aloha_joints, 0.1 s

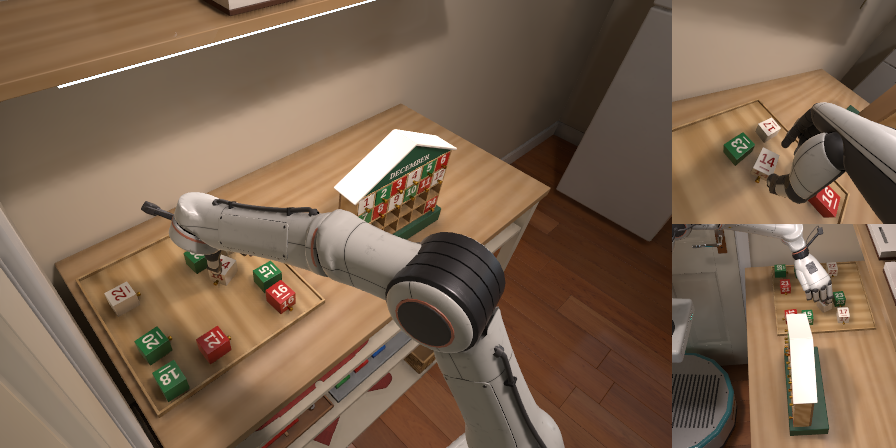R joints -20 27 88 -60 65 87, 737 126 87, 16 11 -98, 52 -86 -1, 35, tips 22 27 176, 22 106 178, 9 62 105, -14 57 94, -30 55 85. Torso joints 448. Base. Camera 89 345 852, 55 -44 -71, -58 -81 6
[-0.350, 0.465, 1.534, -1.047, 1.131, 1.516, 0.26, 0.022, 0.027, 0.176, 0.022, 0.106, 0.178, 0.009, 0.062, 0.105, -0.014, 0.057, 0.094, -0.030, 0.055, 0.085, 0.448, 0.000, 0.000, 0.000]

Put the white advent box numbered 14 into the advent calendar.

[-0.351, 0.469, 1.543, -1.058, 1.105, 1.526, 0.26, 0.022, 0.027, 0.176, 0.021, 0.105, 0.178, 0.009, 0.062, 0.106, -0.015, 0.057, 0.094, -0.030, 0.056, 0.085, 0.448, 0.000, 0.000, 0.000]
